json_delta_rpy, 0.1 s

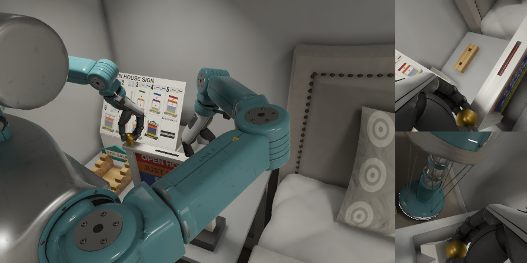R 474 -46 1077, 26 -23 -94, -70 62 -35, 23, tips 15 25 124, 24 62 125, 6 64 126. L 413 214 1077, -34 1 -94, -94 2 34, 23, tips 16 -24 124, 24 -61 125, 6 -63 126. Base. Camera -51 -478 1613, 63 55 -55, 63 -78 -6

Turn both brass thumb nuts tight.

{"right": {"rotation": {"roll": -0.1, "pitch": 0.0, "yaw": -12.5}, "grip": 0.09}, "left": {"position": {"x": -0.5, "y": -0.3, "z": -0.5}, "rotation": {"roll": 0.0, "pitch": 0.2, "yaw": -12.5}, "grip": 0.09}}
